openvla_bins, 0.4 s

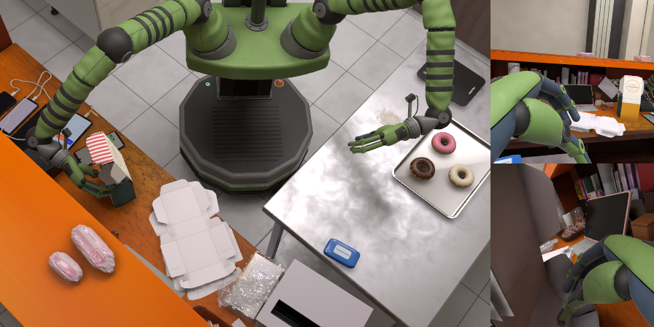R -419 55 1840, 80 24 56, 17 79 -59, 23, tips 15 22 147, 23 60 144, 6 60 144. L 340 -65 1793, -80 20 56, 46 -40 80, 50, tips 15 -9 146, 23 -74 144, 6 -74 144. Camera 1765, 7 -47 -88

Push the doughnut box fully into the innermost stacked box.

81 119 119 129 127 126 88 128 120 128 128 136 128 128 136 128 128 128 128 128 128 128 108 128 128 128 128 128 128 128 128 128
